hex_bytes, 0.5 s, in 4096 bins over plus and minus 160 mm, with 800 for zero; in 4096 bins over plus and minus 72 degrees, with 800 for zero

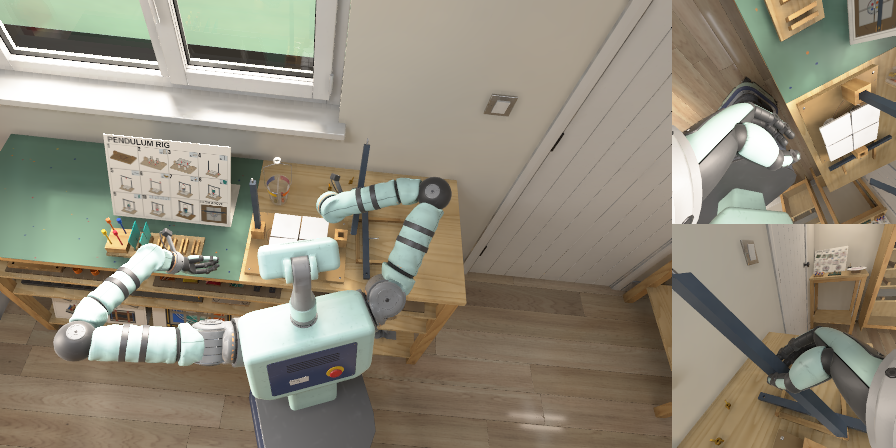R 167 1221 909, 0 61 79, 100 6 -5, 14, tips 13 26 105, 20 52 106, 5 52 106. L -274 1307 680, 95 13 30, 12 -99 6, 15, tips 12 -25 104, 20 -53 105, 5 -53 105. Base. Camera 1486, 6 84 54, 100 -7 0

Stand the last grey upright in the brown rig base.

68265970F7CDA4A7DAFEC8008008008008008008008008008007FF7FC800800800CF0800800800800800800800800800800800800
